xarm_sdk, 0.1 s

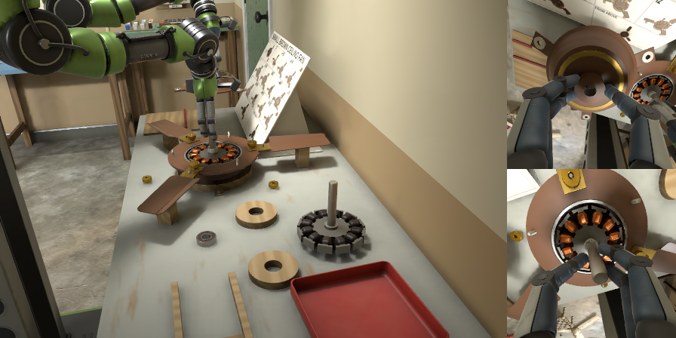R 428 33 116, 0 -11 -99, -24 -96 11, 6, tips 0 -13 144, 12 17 148, -12 4 143. L 471 251 217, -1 4 -100, 20 -98 -4, 33, tips 0 25 145, 12 -24 146, -12 -25 146. Base. Camera 312 -995 526, 19 87 -45, 97 -23 -4
right.set_servo_cartesian([428.1, 32.8, 116.2, 173.9, -1.5, -13.9])
right.set_gripper_position(43)
right.move_thumb(0.0, -12.8, 143.7)
right.move_index(11.5, 17.2, 147.6)
right.move_middle(-11.5, 4.1, 143.4)
left.set_servo_cartesian([471.1, 250.9, 216.8, -177.8, -0.1, 11.4])
left.set_gripper_position(221)
left.move_thumb(0.0, 25.4, 144.9)
left.move_index(11.5, -23.9, 146.4)
left.move_middle(-11.5, -25.0, 146.1)
base.move(0.0, 0.0, 0.0)

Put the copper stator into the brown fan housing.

right.set_servo_cartesian([426.5, 33.6, 115.9, 173.8, -1.4, -13.9])
right.set_gripper_position(224)
right.move_thumb(0.0, -24.8, 144.8)
right.move_index(11.5, 25.7, 146.8)
right.move_middle(-11.5, 26.7, 146.1)
left.set_servo_cartesian([471.2, 250.7, 218.0, -177.7, -0.1, 11.4])
left.set_gripper_position(121)
left.move_thumb(0.0, -4.5, 132.0)
left.move_index(11.5, 1.9, 135.5)
left.move_middle(-11.5, 0.0, 136.9)
base.move(-0.1, -0.1, 0.0)
